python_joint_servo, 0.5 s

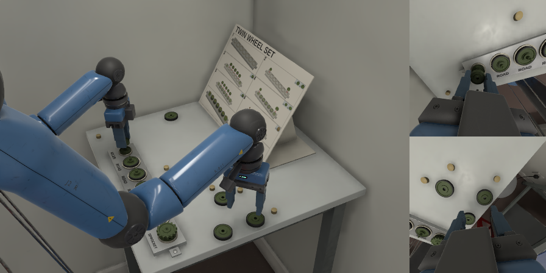R joints -12 21 83 0 -104 -28, 548 -116 865, -1 0 -100, 64 -77 -1, 60. L joints 15 -3 113 0 -109 -50, 397 299 857, 0 0 -100, -58 -82 0, 32. Torso joints 711. Base. Camera 131 -712 1596, 38 71 -59, 87 -49 -4
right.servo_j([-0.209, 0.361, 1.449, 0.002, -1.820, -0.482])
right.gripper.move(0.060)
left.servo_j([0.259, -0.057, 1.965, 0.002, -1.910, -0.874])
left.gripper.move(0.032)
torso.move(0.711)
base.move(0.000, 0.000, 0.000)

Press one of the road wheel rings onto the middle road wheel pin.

right.servo_j([-0.187, 0.429, 1.290, -0.005, -1.723, -0.600])
left.servo_j([0.259, -0.059, 1.963, 0.002, -1.906, -0.873])
left.gripper.move(0.000)
